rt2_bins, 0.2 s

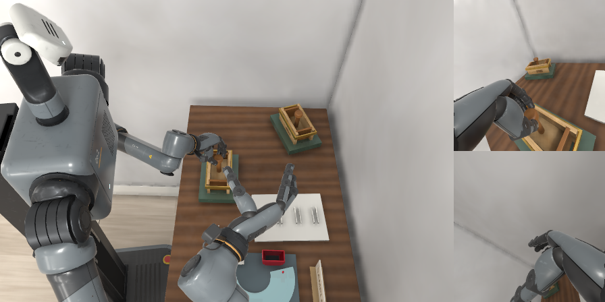R 467 -194 1443, 5 100 3, 99 -5 -10, 96, tips 17 -13 122, 29 106 123, 6 107 125, -18 107 121. L 414 169 1002, 26 -8 -96, -62 -78 -11, 21, tips 17 -28 123, 25 -66 124, 6 -66 124, -14 -43 57. Camera 364 -571 2024, 7 60 -80, 99 -11 0

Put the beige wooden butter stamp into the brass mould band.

0 128 128 128 128 128 128 0 128 128 128 128 128 128 128 128 128 128 128 128 128 128 117 128 128 128 239 128 128 128 128 128 128 128 128 128 128 128 128
